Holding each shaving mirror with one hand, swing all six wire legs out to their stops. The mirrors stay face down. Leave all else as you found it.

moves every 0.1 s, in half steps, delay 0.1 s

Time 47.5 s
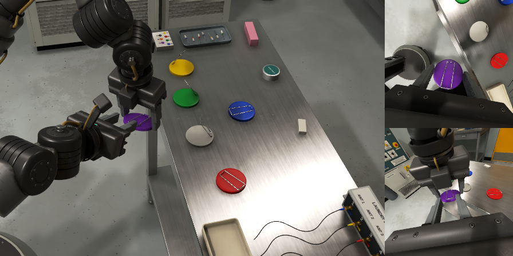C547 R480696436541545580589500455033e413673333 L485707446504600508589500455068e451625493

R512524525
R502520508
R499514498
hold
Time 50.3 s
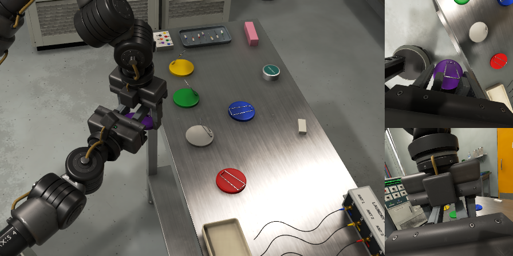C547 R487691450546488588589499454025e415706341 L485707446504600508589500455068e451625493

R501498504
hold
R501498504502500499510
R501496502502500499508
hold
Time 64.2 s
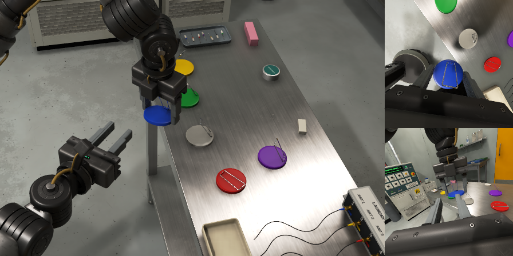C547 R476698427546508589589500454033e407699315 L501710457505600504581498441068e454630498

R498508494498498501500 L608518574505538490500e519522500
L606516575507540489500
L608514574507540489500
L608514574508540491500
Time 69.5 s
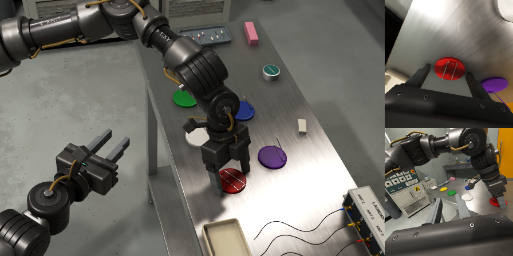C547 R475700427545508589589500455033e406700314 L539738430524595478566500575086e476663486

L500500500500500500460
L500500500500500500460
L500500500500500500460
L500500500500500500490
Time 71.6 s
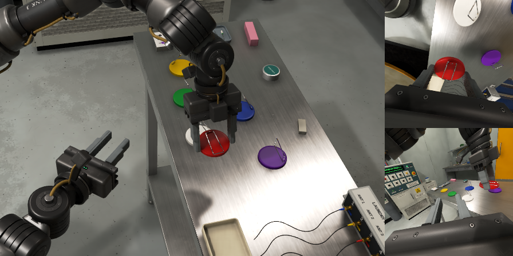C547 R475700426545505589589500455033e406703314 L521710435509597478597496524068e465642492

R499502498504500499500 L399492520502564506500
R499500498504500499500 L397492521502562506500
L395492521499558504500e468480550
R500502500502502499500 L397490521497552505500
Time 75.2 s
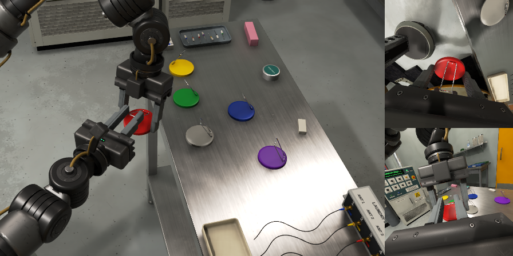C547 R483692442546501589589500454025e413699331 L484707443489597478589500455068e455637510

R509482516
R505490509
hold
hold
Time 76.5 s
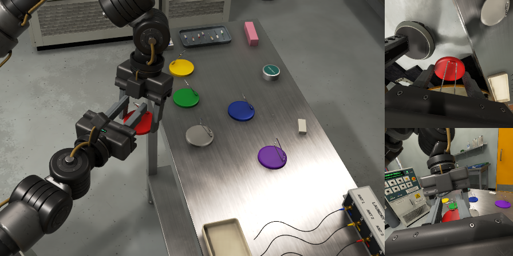C547 R481690438546501589589500454033e411697324 L484707443489597478589500455068e455637509

R468544439489498506500e472504440 L570514484503464497500
R478550459491498505500 L589516482503452497500
R490536482 L594518480501442497500
L596518479501438496500
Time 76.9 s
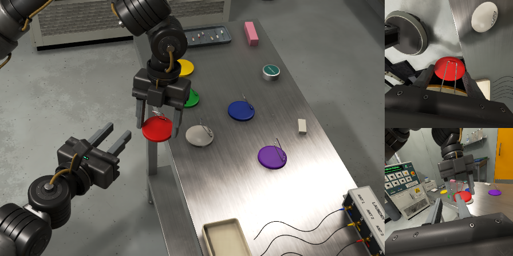C547 R476699427546508589589500454033e406699314 L499710439496598478598500481068e460639500

R498502501 L594518480498434494500
L593516481498434492500
L593518481494434494500
L592522479492434494500
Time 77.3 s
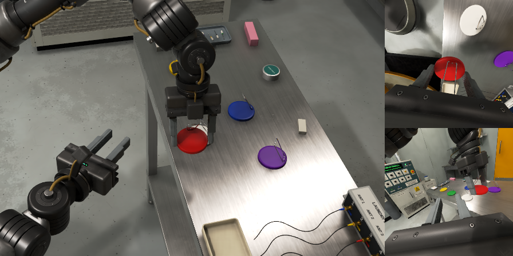C547 R476700427545508589589500455033e406699314 L518713435509597478596497527068e466643491

L586540479490436495500
L575558480490440495500
L554572485491450497500
L532576490491460497500
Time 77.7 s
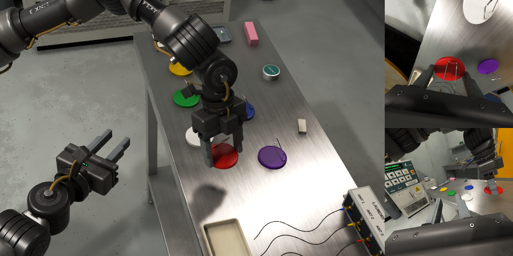C547 R476700427545508589589500455033e406699314 L535723432520596479576498565068e472652484

L517566493493478498500e520550508
L507550496
L503534497499498498500
L501522497499500498514
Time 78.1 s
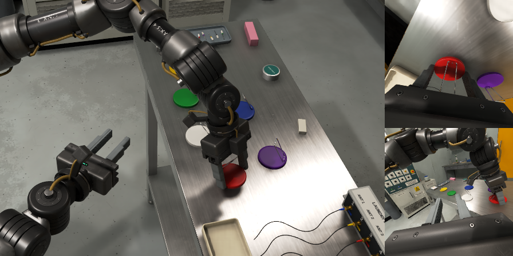C547 R476700427545508589589500455033e406699314 L538736430524595478566500575068e475660485

L499510498
hold
hold
hold
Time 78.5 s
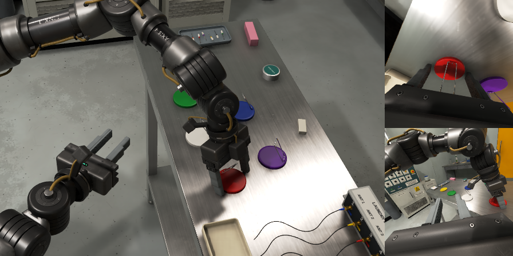C547 R476700427545508589589500455033e406699314 L539738430525594478566500575082e475661485

hold
R498500501500500500540 L496474501
R498500501500500500540 L493442504
R498498501500500500540 L488408508
R497498499499500498540 L478388511500500500528
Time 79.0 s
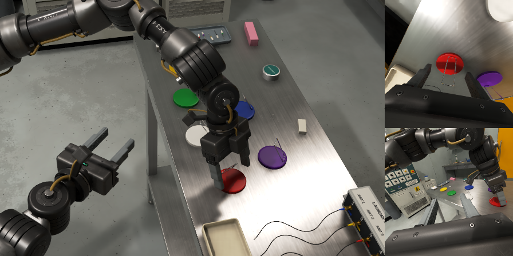C547 R476700427545508589589500455060e406699314 L538730431525594478566500575082e474658486

R499498498499500498540 L455388517
R500500500500500500529 L433406522
L430430523
L443450518
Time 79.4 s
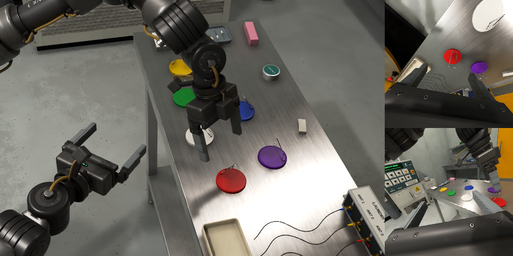C547 R476700427545508589589500455110e406699314 L528709434525594478566500575105e467645492

L467474509
hold
hold
L500502500
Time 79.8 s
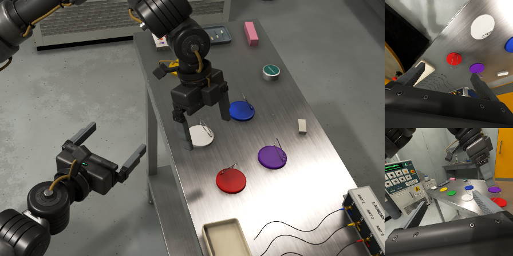C547 R476700427545508589589500455110e406699314 L522704436525594478566500575110e463641497

hold
hold
hold
hold
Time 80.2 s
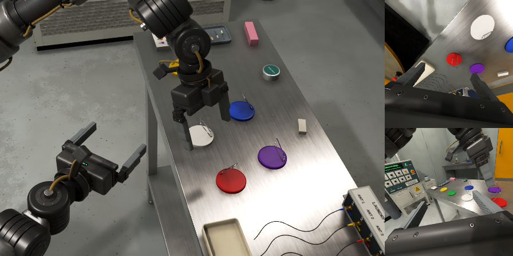C547 R476700427545508589589500455110e406699314 L522704436525594478566500575110e463641497

hold
hold
hold
hold
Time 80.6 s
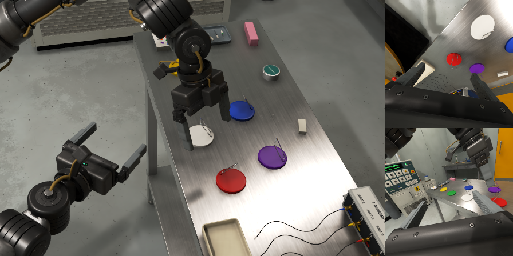C547 R476700427545508589589500455110e406699314 L522704436525594478566500575110e463642497

done
